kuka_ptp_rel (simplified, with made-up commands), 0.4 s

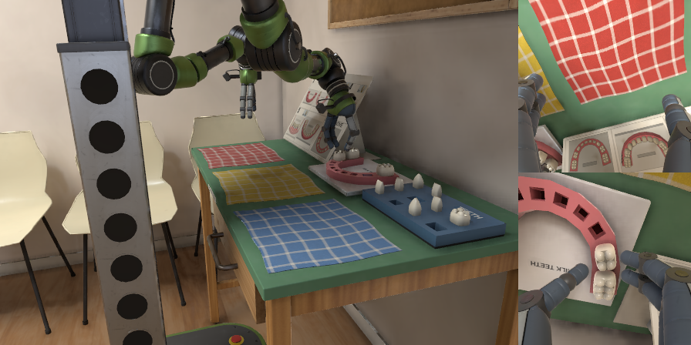R joints -47 31 56 -36 -105 -66, 493 124 863, 0 0 -100, -32 95 0, 35, tips 0 -26 145, 12 25 146, -12 26 146. L joints 31 -24 133 -22 -75 -147, 299 400 939, 0 0 -100, 42 91 0, 126, tips 0 75 145, 12 -74 147, -12 -74 147. Torso joints 703. Base. Camera -52 -913 1147, 26 92 -30, 96 -28 -4

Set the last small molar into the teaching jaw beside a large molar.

R: PTP_REL {A1 1.96, A2 -7.72, A3 17.92, A4 -2.69, A5 -6.85, A6 -8.31}
R: GRIP(34.7)
